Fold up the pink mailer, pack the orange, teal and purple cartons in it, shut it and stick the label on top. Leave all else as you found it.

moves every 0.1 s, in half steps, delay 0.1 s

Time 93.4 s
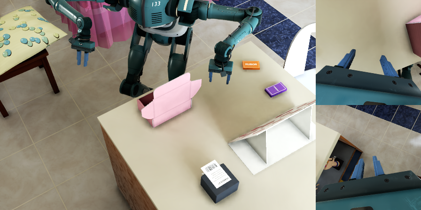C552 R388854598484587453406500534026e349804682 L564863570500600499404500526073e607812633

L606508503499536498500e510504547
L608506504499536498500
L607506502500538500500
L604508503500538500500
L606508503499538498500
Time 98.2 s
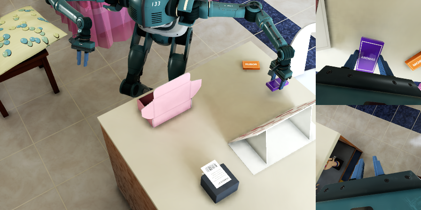C552 R388854598483587453406500534026e349803682 L634871571500600500455500589054e609812643

L403464499500486500500
L393484500500484500500
L389492499501482502500
L389494499501482502500
L388494497501484502500e500506485
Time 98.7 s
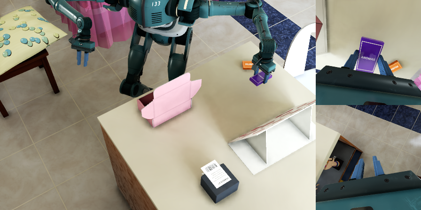C552 R388854598483587453406500534026e349803682 L610861572501600499444501583054e609812648

L390494496503484501500
L390494496501482502500
L386496498501482502500
L389494499501484502500
L391494498500484500500
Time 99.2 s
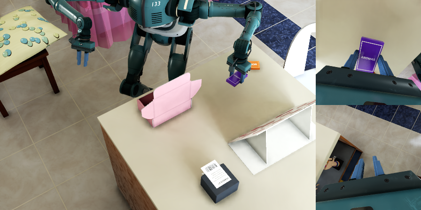C552 R388854598483587453406500534026e349803682 L580860571501600500431501572054e609812641

L391494498500482500500
L391494498501482502500
L391494498501482502500
L391494498500484500500
L391494498500484500500
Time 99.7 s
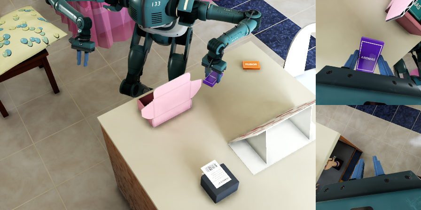C552 R388854598483587453406500534026e349803682 L547858572501600500420501560054e602813620

Re500502500 L388494497501482502500e451496415
L391492498501482502500
L391492498500482500500
L393494498500482500500
L393494498501482502500
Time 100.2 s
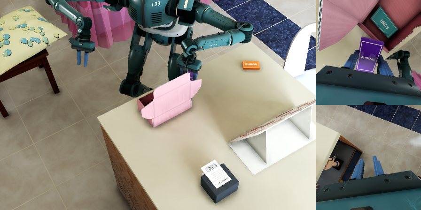C552 R388854598483587453406500534026e349804682 L521856572501600500412501548054e589812601

L397494498499484503500e422492438
L435496499
L477498501500496500500
hold
hold
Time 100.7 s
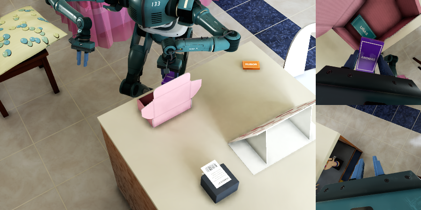C552 R388854598483587453406500534026e349804682 L500855572500600500407500537054e573811588

hold
hold
B501499502
B502496509
B504491520
B506486531
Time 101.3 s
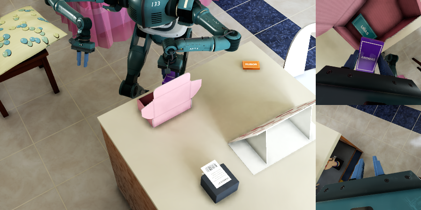C552 R388854596484587453405500532026e348804680 L501855572500600500407500536054e574811589

B509481541
B511477549
B513474557
B515471565
B517469570
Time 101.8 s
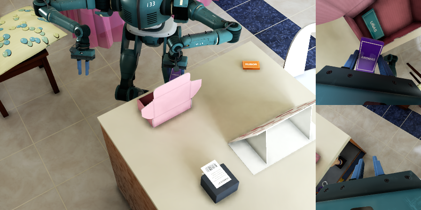C552 R393854579493587451401500515026e339804657 L508855575500600500402500519054e577811603

B518467574
B518465578
B519465580
B519464582
B519464581
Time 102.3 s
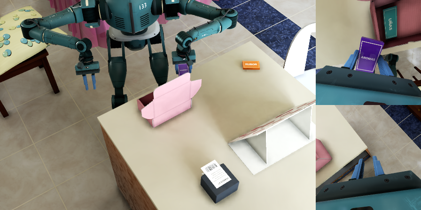C552 R406854554507587451401500486026e333804614 L518855583500600500400500490054e576811629

B518465578
B517468573
B516470568
B515472562
B513475554
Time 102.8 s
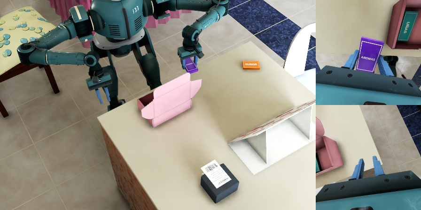C552 R426854534520587455409500460026e339804571 L526855593500600500407500463054e568811653

B510479547
B508483538
B506488528
B504493517
hold
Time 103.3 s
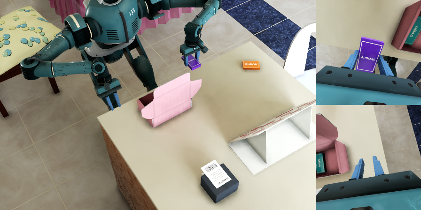C552 R438855526527587458415500447026e348804547 L528855598500600500413500450054e560811666

hold
hold
L472504465 B500500501
L442508428
L428510411
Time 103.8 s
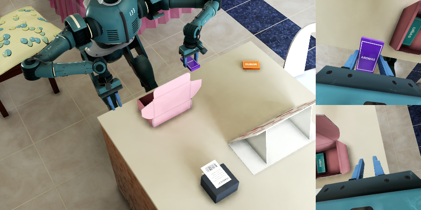C552 R439854526527587458416500446026e349804546 L523856592500600500414500449054e559811657

L431508413
L432508414e461498401
L429510413e454492405
L429508413e446498408
L432508414e439504412
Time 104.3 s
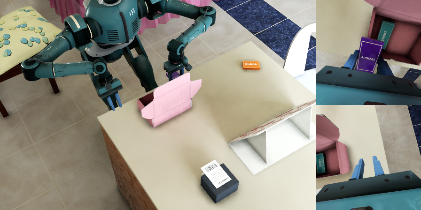C552 R439855526527587458416500446026e349804545 L506859571500600501414500449054e550811635

L432508414e432500416
L432510414
L430508411
L438508421
L462504451
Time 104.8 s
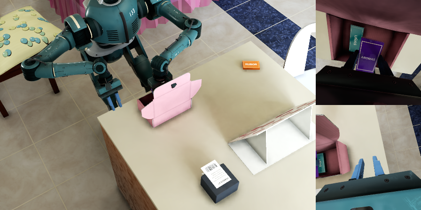C552 R439854526527587458416500446026e349804545 L487861548500600501414501449054e530811612

L486502483
hold
L502500499498498501500
L502498499
hold
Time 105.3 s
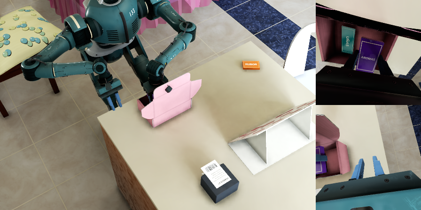C552 R439854526527587458416500446026e349804545 L483862544500600500414500448054e524812608

hold
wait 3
L499526496
L498552492
L498568492
L501566496500498500500e495526497
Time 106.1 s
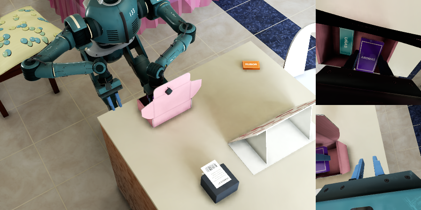C552 R439854526527587458416500446026e349804546 L483867543500600500414500449054e523815607

L502564499
L501560502
L500546500
L500528500
L500514500
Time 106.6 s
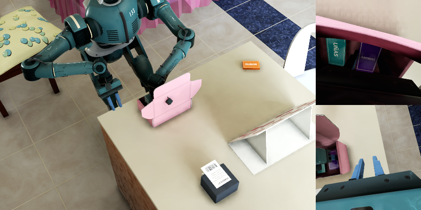C552 R439854526527587458416500446026e349804545 L483884543500600500415500448054e522823607

L500508500500500500511
hold
L500500500
hold
hold
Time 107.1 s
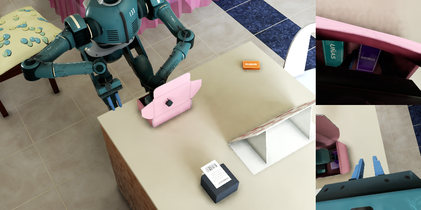C552 R439854526527587458416500446026e349804545 L483885543500600500415500448065e522823607

L500500500
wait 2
L500454500
L501408502500498500505
L511388507e516442505
Re500500500 L529402518499496498500e528444516
L556432533499488496500e548458533
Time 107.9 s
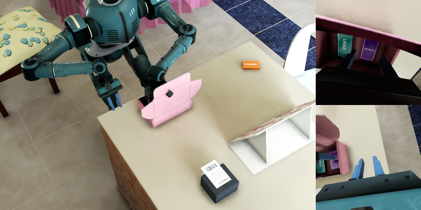C552 R439854526527587458416500446026e349804545 L486865544500600499416500446070e526813609

L580462548499482496500
L592488555499480496500
L597500558499480496500
L595508556498480494500
L595508556498478494500
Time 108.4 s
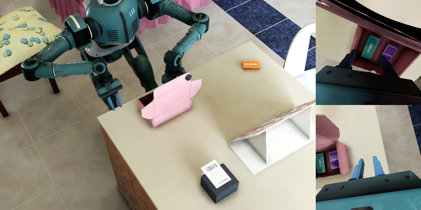C552 R439854526527587458416500446026e349804546 L508860557504600498425502433070e540811622

L596508558498478494500e551500576
L596506558496480495500e545494578
L597506558496480495500
L597506556499480496500
L597508558499480496500
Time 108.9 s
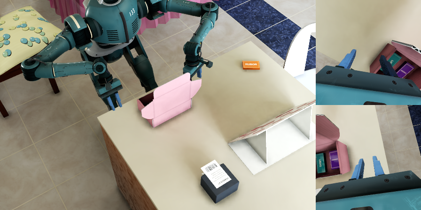C552 R439854526527587458416500446026e349804545 L533862572509599496440502420070e554811643

L597506558498478494500
L596506558498478494500
L596506558498480494500e512498574
L596506558496480495500
L596506558496480495500
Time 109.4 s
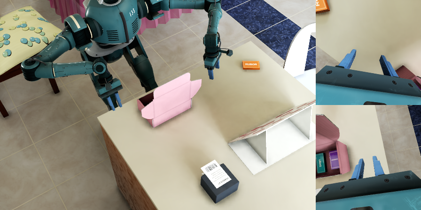C552 R439854526527587458416500446026e349804546 L560864587514599496456503410070e560812663

L596506558498478494500
L596506558498478494500
L596506558498480494500
L596506558496480495500e499498538
L596506558496480495500e500496534
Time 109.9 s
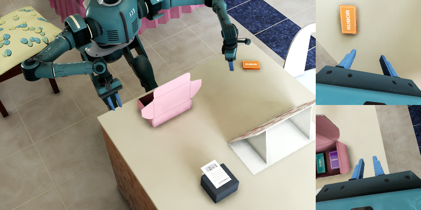C552 R439854526527587458416500446026e349804546 L586866603520598497475502403070e560814677

L596506558496480495500e498498526
L596506558498478494500
L591504556498480494500
L554502531499488496500
L518502511
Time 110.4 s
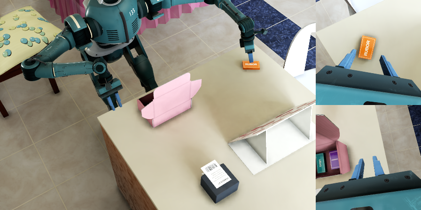C552 R439854526527587458416500446026e349804545 L610867617524597498493500400070e560814684

L500500500
hold
hold
hold
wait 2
L502530499
